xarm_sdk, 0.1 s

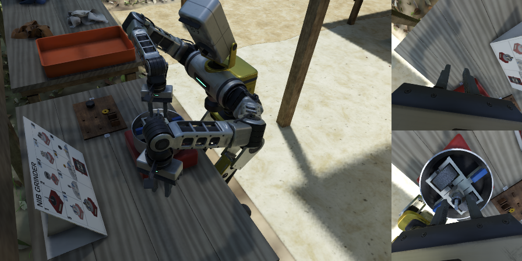R 335 47 226, 1 0 -100, 85 -53 1, 42. L 500 410 281, 0 0 -100, 58 -82 0, 30. Base. Camera 709 898 990, -40 -62 -68, -86 52 3
right.set_servo_cartesian([335.1, 47.5, 226.1, 179.6, -0.2, 57.9])
right.set_gripper_position(323)
left.set_servo_cartesian([499.9, 410.5, 281.0, 179.9, -0.1, 35.2])
left.set_gripper_position(234)
base.move(0.0, 0.0, 0.0)

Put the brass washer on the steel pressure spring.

right.set_servo_cartesian([336.0, 45.4, 256.1, 179.7, -0.1, 58.0])
left.set_servo_cartesian([499.8, 410.4, 281.1, 179.9, -0.2, 35.2])
